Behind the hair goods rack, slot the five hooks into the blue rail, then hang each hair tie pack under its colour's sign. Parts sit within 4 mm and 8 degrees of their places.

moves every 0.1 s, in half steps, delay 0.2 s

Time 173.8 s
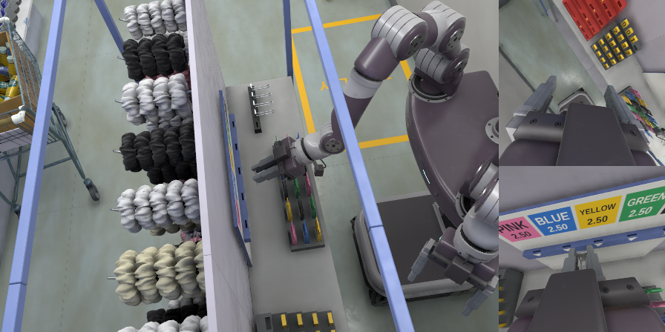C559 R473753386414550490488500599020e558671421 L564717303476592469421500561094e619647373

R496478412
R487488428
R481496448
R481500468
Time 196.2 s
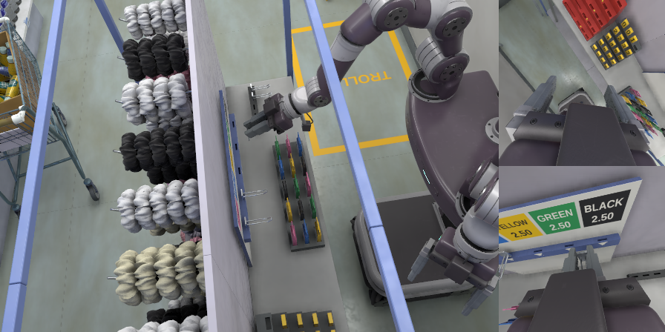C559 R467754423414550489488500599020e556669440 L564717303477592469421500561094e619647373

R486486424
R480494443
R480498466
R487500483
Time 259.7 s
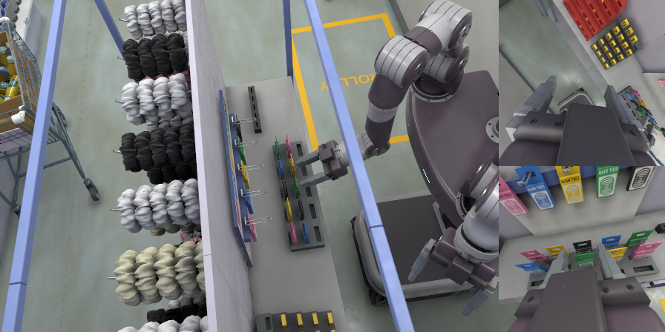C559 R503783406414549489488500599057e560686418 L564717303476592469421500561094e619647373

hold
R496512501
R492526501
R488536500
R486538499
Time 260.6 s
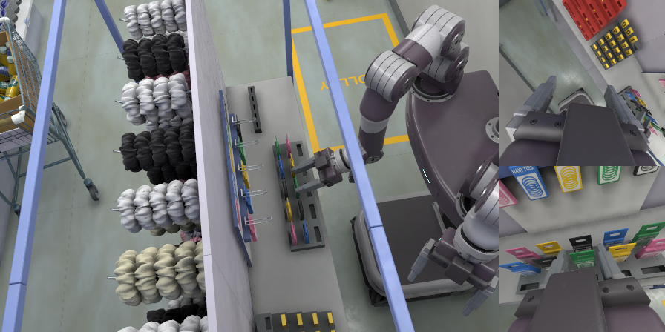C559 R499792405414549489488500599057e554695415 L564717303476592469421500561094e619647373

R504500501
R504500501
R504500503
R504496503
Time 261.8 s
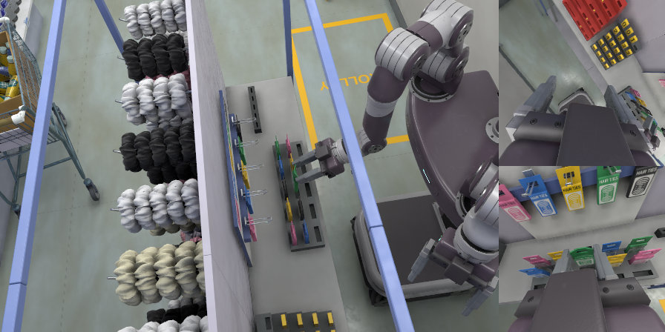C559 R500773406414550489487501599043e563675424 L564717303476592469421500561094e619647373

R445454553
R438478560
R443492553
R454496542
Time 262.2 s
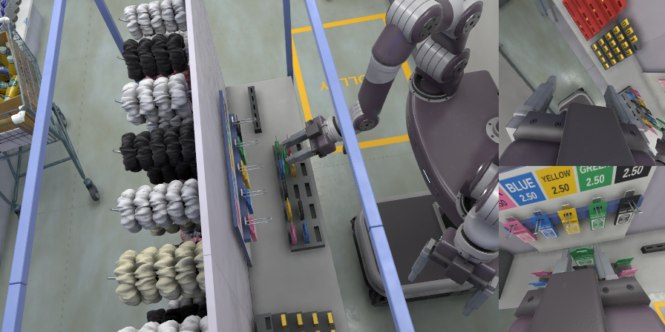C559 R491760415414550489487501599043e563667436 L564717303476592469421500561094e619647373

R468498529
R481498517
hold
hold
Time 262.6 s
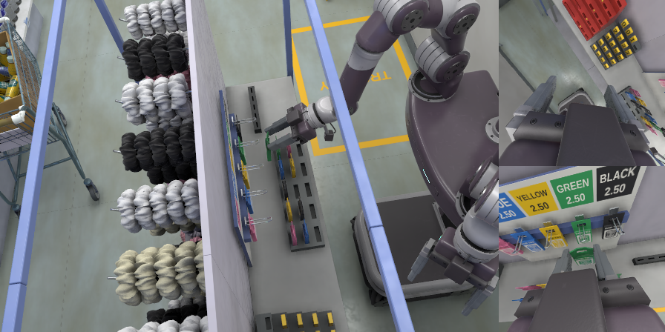C559 R481759423414550489487501599043e559668440 L564717303476592469421500561094e619647373

hold
hold
R490500498
R480500498
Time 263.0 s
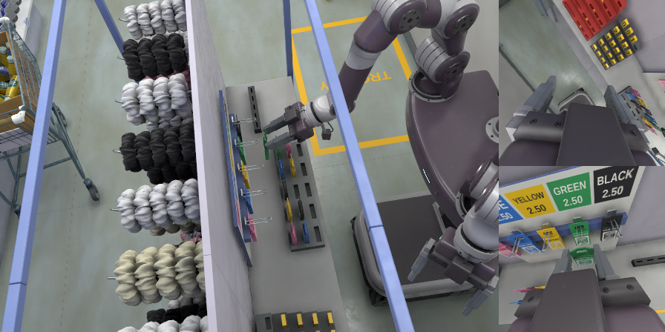C559 R481759423414550489488501599043e559668440 L564717303476592469421500561094e619647373

R476502498
R474502495
R470504497
R466506498
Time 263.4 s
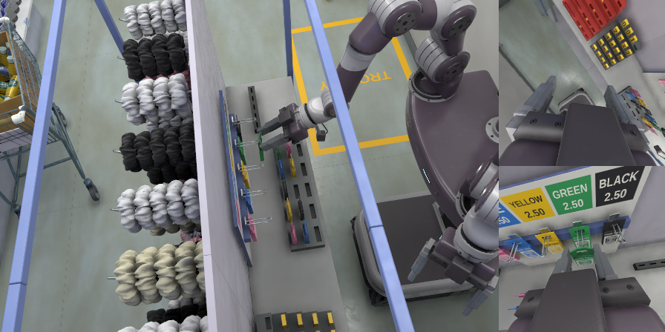C559 R475760422414549489488501599043e556670440 L564717303476592469421500561094e619647373

R464502495
R464500495
R474500497
R484498499500500500514
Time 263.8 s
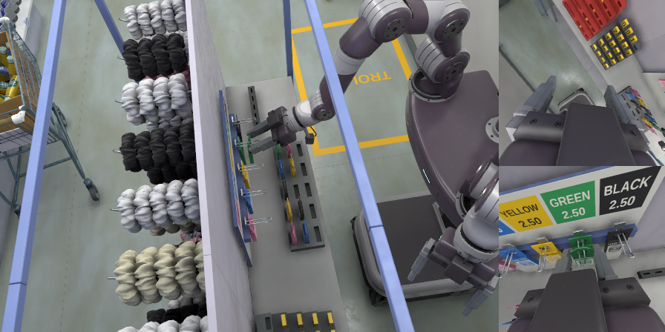C559 R467761421414550489488501599043e551673439 L564717303476592469421500561094e619647373

hold
R500498500
hold
hold
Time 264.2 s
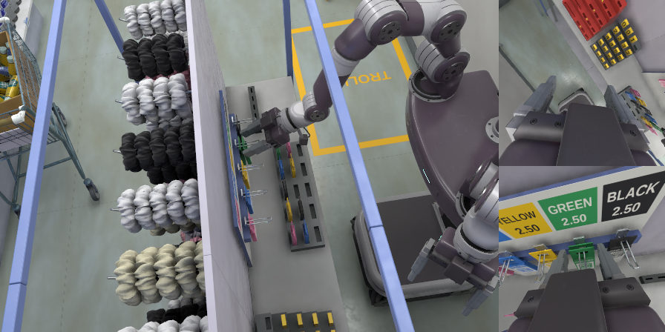C559 R465761421414550489488500599057e550674439 L564717303476592469421500561094e619647373

hold
R514500503
R529504505
R551510507
R570518509
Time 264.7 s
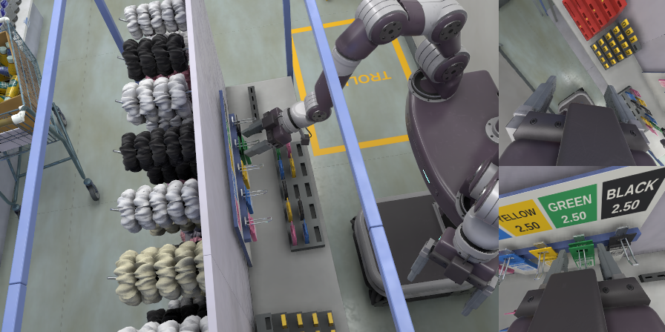C559 R468762422414550489488501599057e552673439 L564717303476592469421500561094e619647373

R580530509
R582544509
R576556506
R570560505
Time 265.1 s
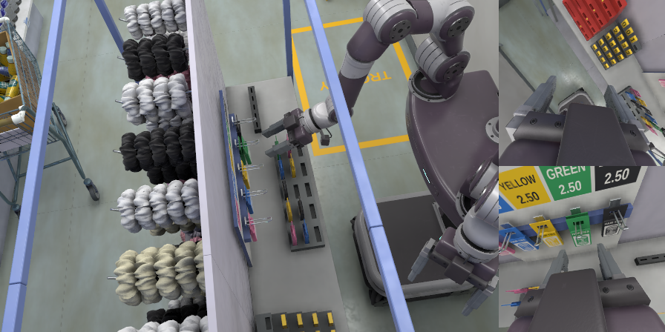C559 R485769423414550489488501599057e555674438 L564717303476592469421500561094e619647373

R560554505
R548544503
R534530502
R522516502
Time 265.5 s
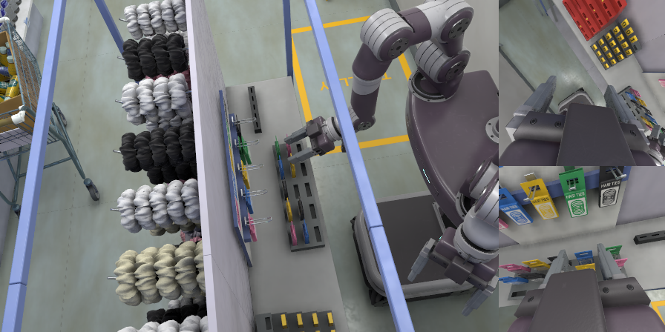C559 R498780424414550489488501599057e553683432 L564717303476592469421500561094e619647373

R510506502
hold
hold
hold
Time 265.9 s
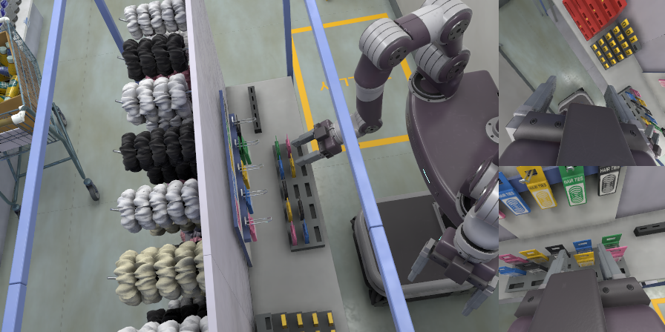C559 R501783424414550489488501599057e553685431 L564717303476592469421500561094e619647373

hold
R500500500
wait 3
R496512501
R490526500
R488536500
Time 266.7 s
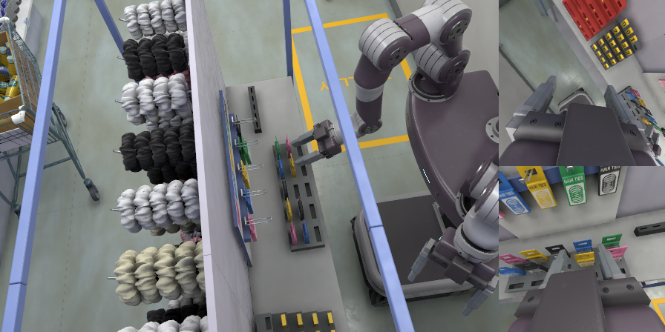C559 R500784424414550489488500599057e552686431 L564717303476592469421500561094e619647373

R486538499
R490530500
R496518501500500500486
hold
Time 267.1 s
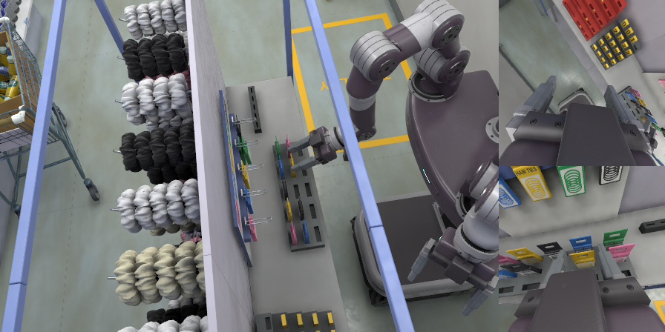C559 R497792424414550489488500599057e548694430 L564717303476592469421500561094e619647373

R504500501
hold
hold
R504498503
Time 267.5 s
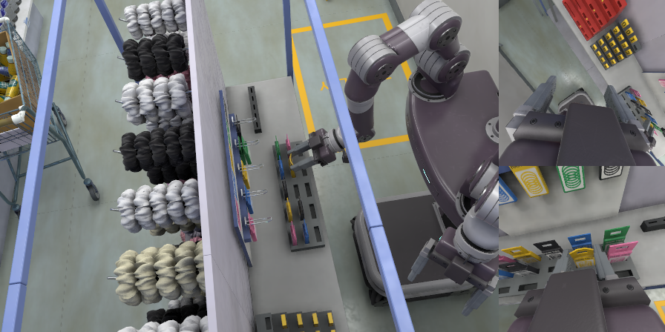C559 R497793424414550489488500599043e548695430 L564717303476592469421500561094e619647373

R504496503
R504486501
R502470500
R502446500
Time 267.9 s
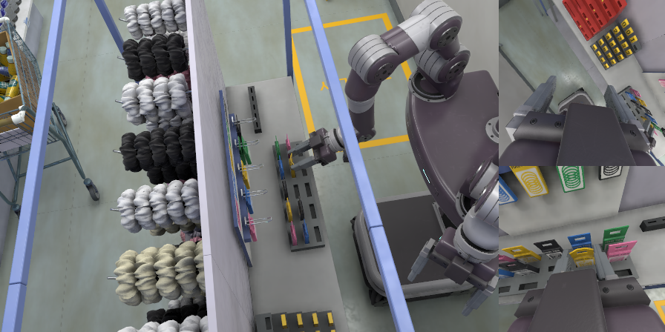C559 R498792424414550489488500599043e548694430 L564717303476592469421500561094e619647373

R500424502
R500408500
R497400495
R486408479
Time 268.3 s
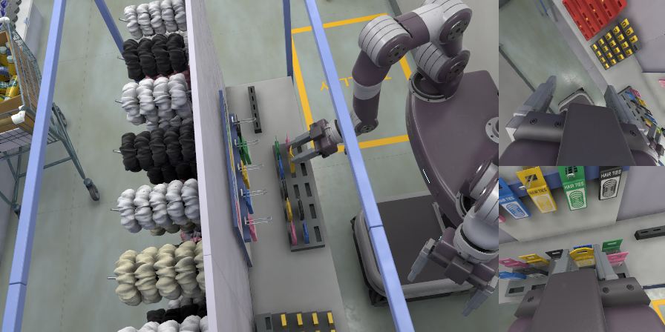C559 R498776424414550489488500599043e556679434 L564717303476592469421500561094e619647373

R473426460
R460454442
R452476432
R454490439
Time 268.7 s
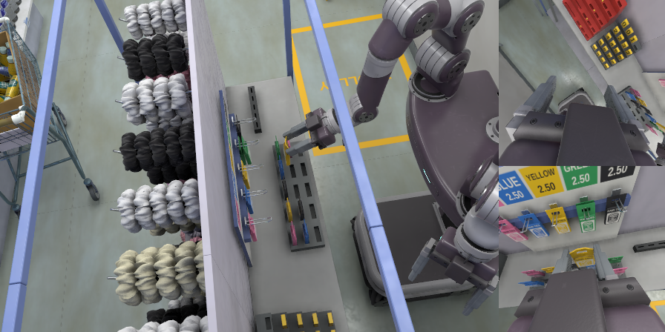C559 R492761416414550489488500599043e564668435 L564717303476592469421500561094e619647373

R464496451
R478498467
R487500483
R495498493
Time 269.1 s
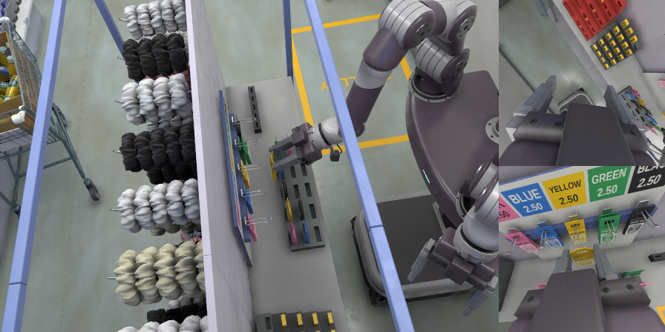C559 R484760404414550490488500599043e561670429 L564717303476592469421500561094e619647373

R500498500
hold
R502498502500498500500
hold
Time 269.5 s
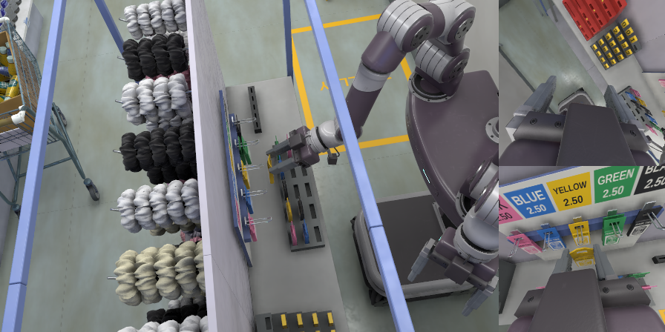C559 R483759403414550489488500599043e561670429 L564717303476592469421500561094e619647373

hold
R492500501
R482502499
R476502498
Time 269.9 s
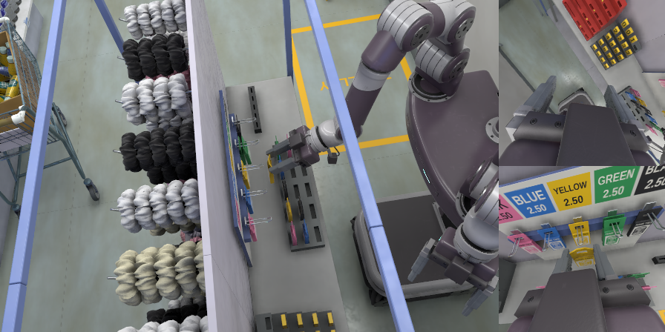C559 R482759403414550489487500599043e560670429 L564717303476592469421500561094e619647373

R474502499
R468502498
R466506496
R464504495
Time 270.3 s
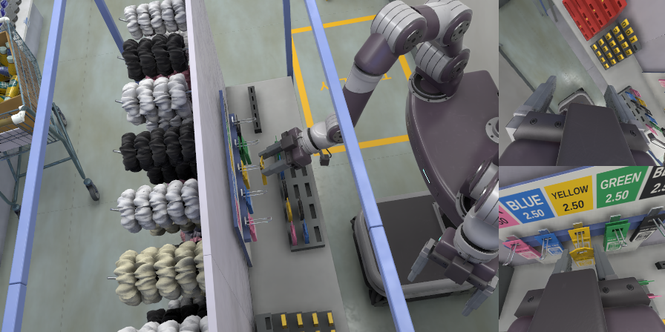C559 R476761403414550489487500599043e556673428 L564717303476592469421500561094e619647373

R464500495
R474498497
R486498499500500502514
R494498501
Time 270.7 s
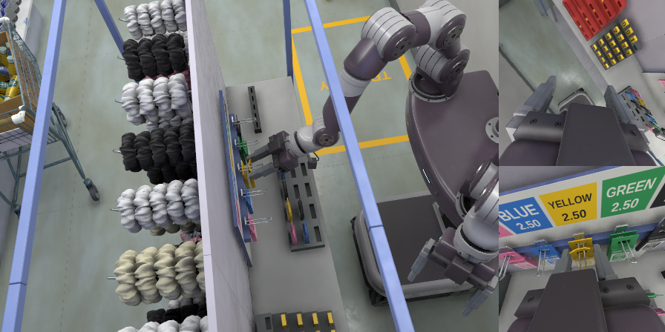C559 R468761401414550489487500599043e552675428 L564717303476592469421500561094e619647373

R498498502500500500500
hold
hold
hold
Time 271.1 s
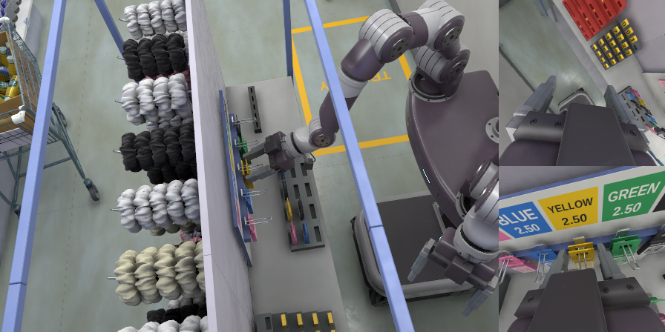C559 R467761401414550489487500599057e552676428 L564717303476592469421500561094e619647373

hold
hold
R504498503
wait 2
R502498500
hold
R504498501
R516500503
R531504506
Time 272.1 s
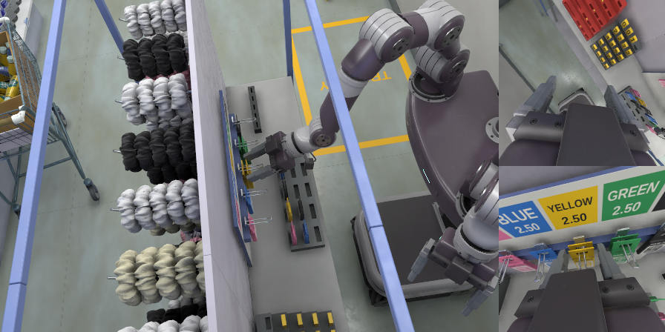C559 R468761401414550489487500599057e552676428 L564717303476592469421500561094e619647373

R556512504
R580520498
R588530484
R587538469
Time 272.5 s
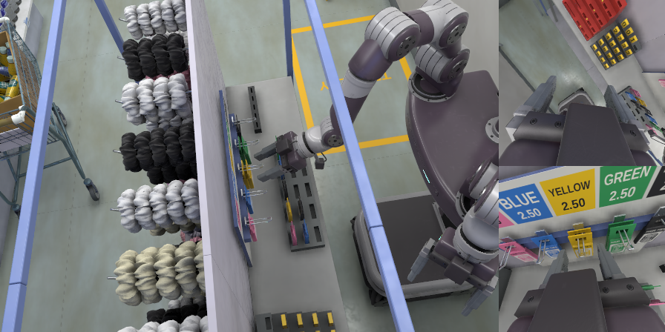C559 R480764402414550489487500599057e557674426 L564717303477592469421500561094e619647373

R581546458
R575550455
R562552461
R549548468
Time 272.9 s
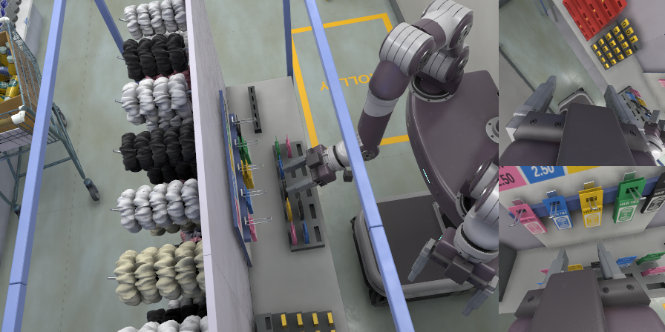C559 R497774393414549489487500599057e563680415 L564717303477592469421500561094e619647373

R532536480
R518524491
R509512498
hold
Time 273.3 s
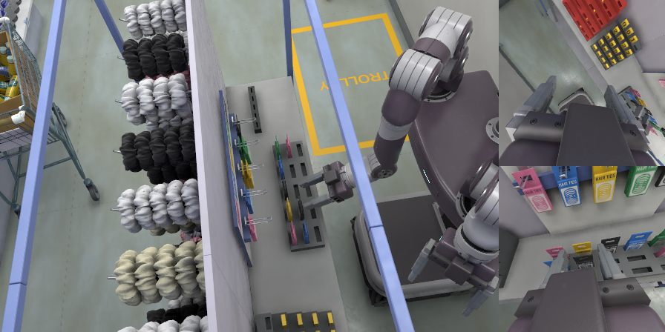C559 R505782388414549489488500599057e565687408 L564717303476592469421500561094e619647373

hold
R500498502
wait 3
R498498502
hold
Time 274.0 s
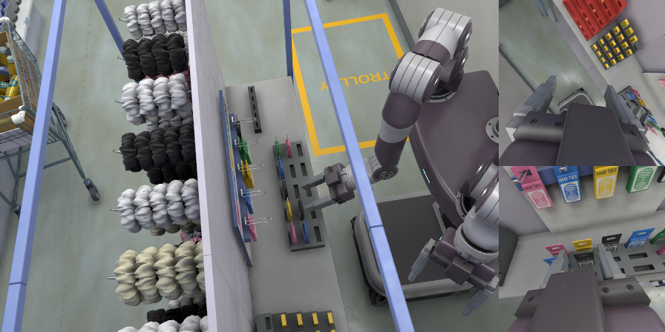C559 R505783388414550489487500599057e565687407 L564717303476592469421500561094e619647373

hold
hold
R498512502
R492526501
R488536500
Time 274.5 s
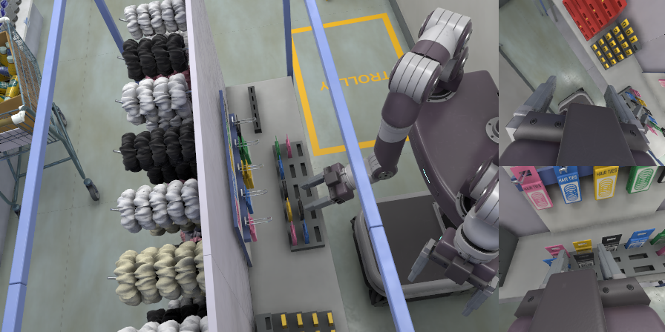C559 R505783387414550489487500599057e565688407 L564717303476592469421500561094e619647373

R486538499
R490530500
R496518501500500500486
R500508502
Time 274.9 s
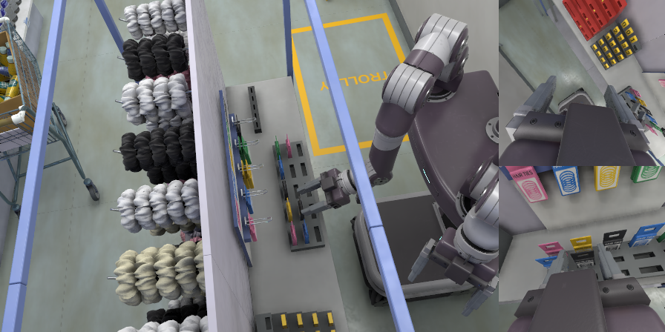C559 R502791387414550489487500599057e561696405 L564717303476592469421500561094e619647373

R504502503
R504498503500500500497
hold
R504498501
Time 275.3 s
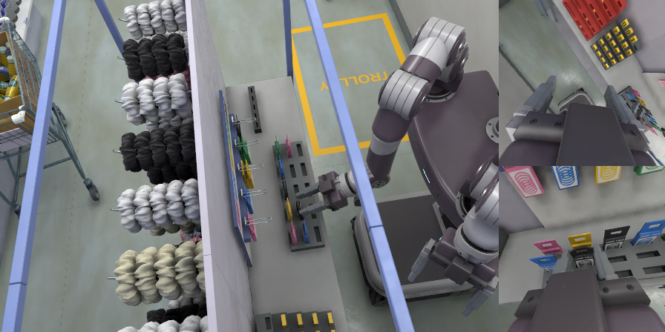C559 R502793387414550489487500599041e561697405 L564717303476592469421500561094e619647373

R504496501
R502486502
R502470502
R502448502498500500503
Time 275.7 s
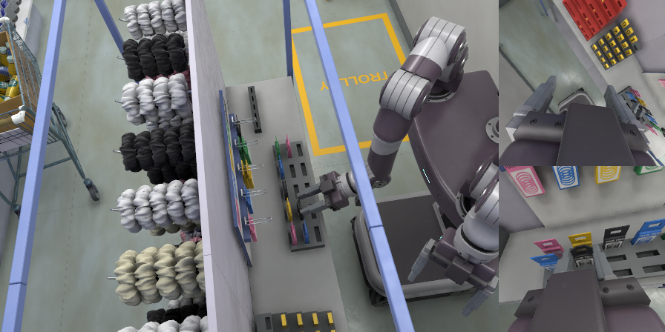C559 R502792387414550489487500599041e562696405 L564717303476592469421500561094e619647373

R499430504
R498414510
R495404517
R485410538500502500497
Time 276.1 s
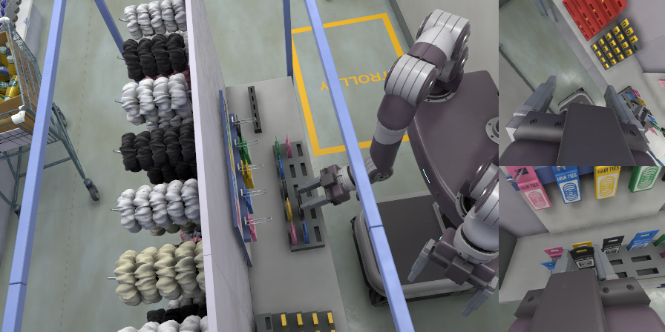C559 R502780388414550489487501599044e565683411 L564717303476592469421500561094e619647373

R477424561500502500509
R469448578
R465470591
R462486597
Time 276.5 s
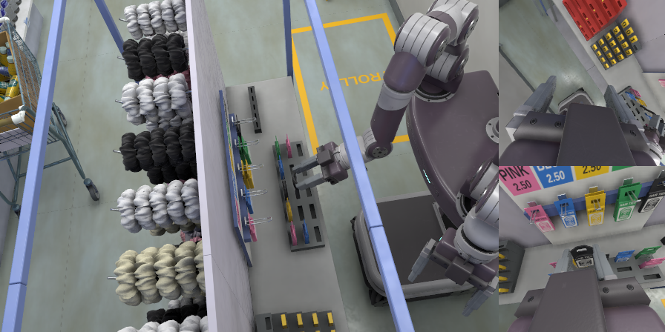C559 R499762397414550488487501599043e568669425 L564717303476592470421500561094e619647373

R462496597
R462498597
R464498595
R467500591
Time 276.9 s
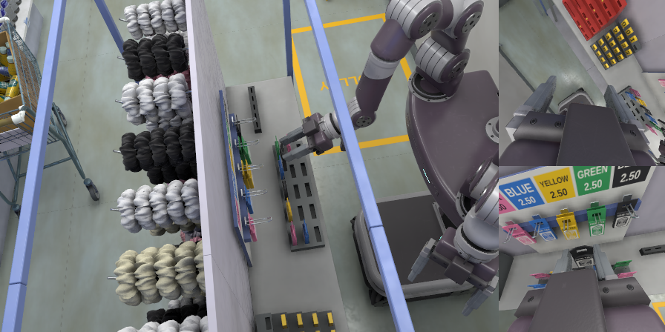C559 R490759418414550488487501599043e564667439 L564717303476592470421500561094e619647373

R468500584
R469498568
R471498549
R476500530
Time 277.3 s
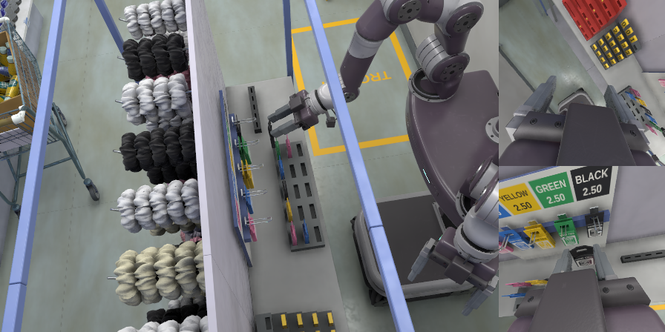C559 R483759437414550488487501599043e560667450 L564717303476592469421500561094e619647373

R483498515
R493498507
hold
hold
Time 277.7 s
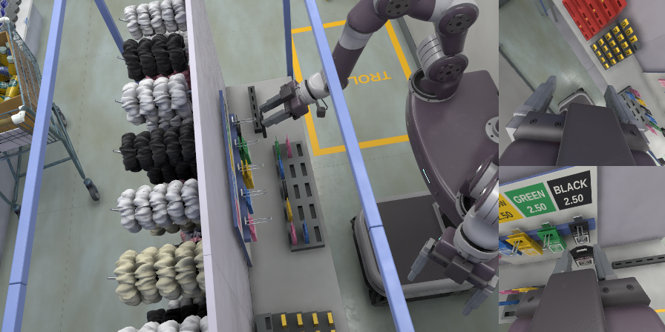C559 R478760443414550489487501599043e558668452 L564717303476592469421500561094e619647373

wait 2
R500498498
hold
R502498498
hold
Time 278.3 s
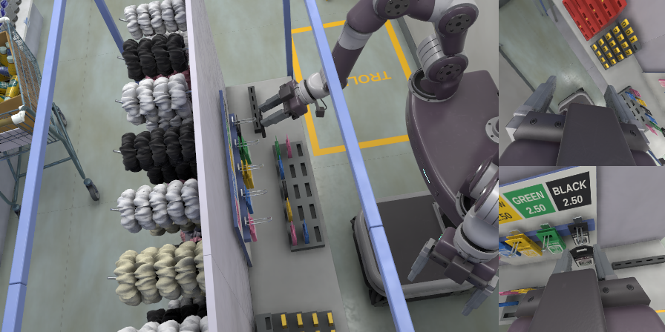C559 R478760443414550489488501599043e558668452 L564717303476592469421500561094e619647373

hold
hold
R492498501
R482500499
R478502498
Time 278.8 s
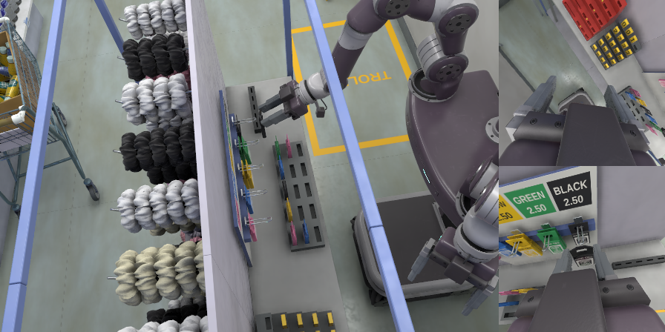C559 R478759443414550489488501599043e557668452 L564717303476592469421500561094e619647373

R476502498
R470502497
R464504495
R464504495
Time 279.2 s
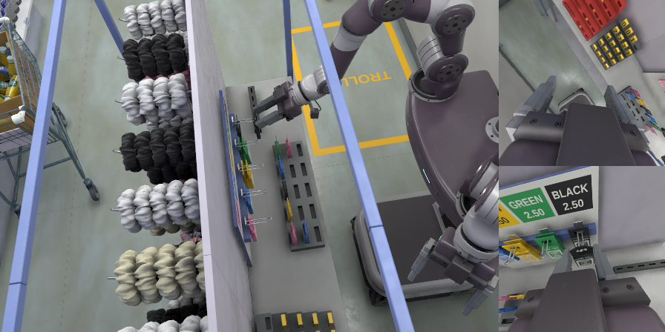C559 R472760442414550489488501599043e554670451 L564717303476592469421500561094e619647373

R466502496
R476500498
R486498499500500500514
hold
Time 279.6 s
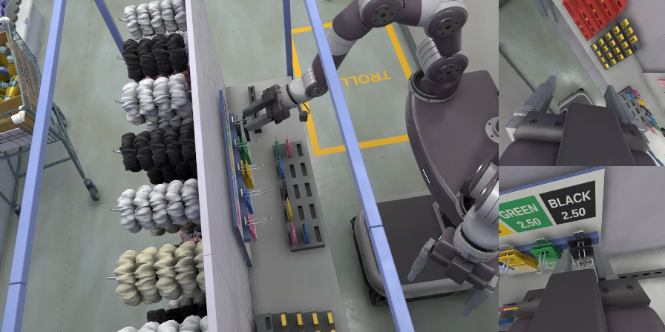C559 R464761441414550489488501599043e550673451 L564717303476592469421500561094e619647373

hold
hold
hold
hold
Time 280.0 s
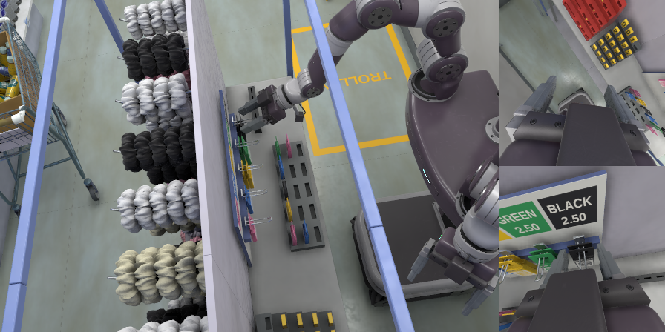C559 R463761441414550489488501599057e549673451 L564717303476592469421500561094e619647373

R512500502
R528502503
R552510506
R570518507
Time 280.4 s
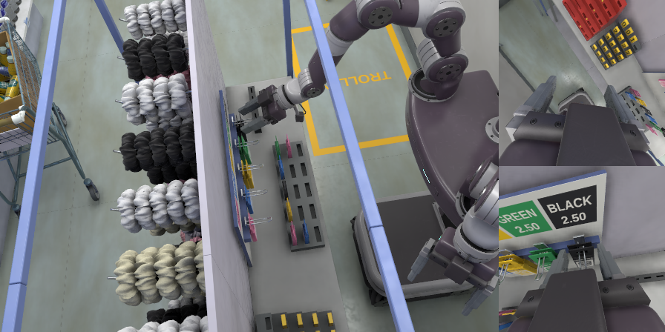C559 R465761441414550489488501599057e551673451 L564717303476592469421500561094e619647373

R578532506
R580546505
R577554502e485532493
R571560499e476544489
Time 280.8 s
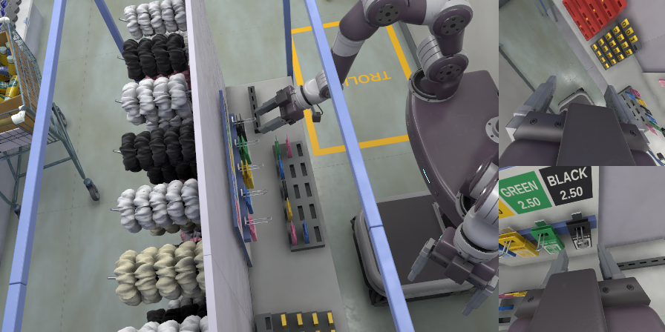C559 R480767442414550489488500599057e553674451 L564717303476592469421500561094e619647373

R560554497e476544487
R547544499
R533530500
R520518500
